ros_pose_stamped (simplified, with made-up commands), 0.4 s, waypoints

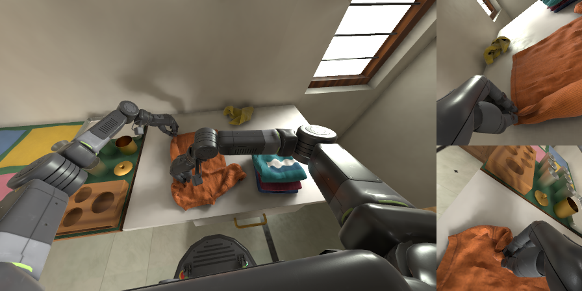R 362 73 863, -2 -9 -100, 17 98 -9, 0, tips 15 42 125, 21 53 126, 2 49 126, -13 47 122, -27 49 109. L 623 136 860, 6 -19 -98, -30 93 -20, 0, tips 14 -40 125, 21 -52 126, 3 -50 125, -13 -47 122, -27 -49 109. Base. Head -8 48. Camera 89 -10 1383, 63 -9 -77, -14 -99 1
right_pose: {position: {x: 0.3616, y: 0.0726, z: 0.8630}, orientation: {x: -0.087, y: -0.995, z: 0.045, w: 0.007}}
right_gripper: {position: 0.0000}
right_thumb: {thumb_x: 0.0145, thumb_y: 0.0423, thumb_z: 0.1250}
right_index: {index_x: 0.0207, index_y: 0.0530, index_z: 0.1261}
right_middle: {middle_x: 0.0020, middle_y: 0.0487, middle_z: 0.1261}
right_ring: {ring_x: -0.0126, ring_y: 0.0467, ring_z: 0.1217}
right_little: {little_x: -0.0271, little_y: 0.0492, little_z: 0.1087}
left_pose: {position: {x: 0.6233, y: 0.1356, z: 0.8598}, orientation: {x: -0.155, y: 0.982, z: -0.101, w: 0.017}}
left_gripper: {position: 0.0000}
left_thumb: {thumb_x: 0.0143, thumb_y: -0.0400, thumb_z: 0.1250}
left_index: {index_x: 0.0211, index_y: -0.0521, index_z: 0.1262}
left_middle: {middle_x: 0.0034, middle_y: -0.0498, middle_z: 0.1252}
left_ring: {ring_x: -0.0128, ring_y: -0.0474, ring_z: 0.1217}
left_little: {little_x: -0.0272, little_y: -0.0489, little_z: 0.1094}
base: {forward: 0.0000, left: 0.0000, turn_left: 0.000}
head: {pan: -0.140, tilt: 0.837}

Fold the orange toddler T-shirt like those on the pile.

right_pose: {position: {x: 0.3628, y: 0.0637, z: 0.8699}, orientation: {x: -0.087, y: -0.995, z: 0.041, w: 0.003}}
right_gripper: {position: 0.0004}
right_thumb: {thumb_x: 0.0220, thumb_y: 0.0873, thumb_z: 0.0976}
right_index: {index_x: 0.0191, index_y: 0.0274, index_z: 0.1129}
right_middle: {middle_x: 0.0059, middle_y: 0.0348, middle_z: 0.1183}
right_ring: {ring_x: -0.0126, ring_y: 0.0474, ring_z: 0.1217}
right_little: {little_x: -0.0276, little_y: 0.0496, little_z: 0.1092}
left_pose: {position: {x: 0.6236, y: 0.1311, z: 0.8631}, orientation: {x: -0.156, y: 0.982, z: -0.101, w: 0.017}}
left_thumb: {thumb_x: 0.0216, thumb_y: -0.0852, thumb_z: 0.0973}
left_index: {index_x: 0.0183, index_y: -0.0251, index_z: 0.1127}
left_middle: {middle_x: 0.0052, middle_y: -0.0375, middle_z: 0.1183}
left_ring: {ring_x: -0.0128, ring_y: -0.0482, ring_z: 0.1217}
left_little: {little_x: -0.0271, little_y: -0.0492, little_z: 0.1094}
base: {forward: 0.0000, left: -0.0001, turn_left: 0.000}
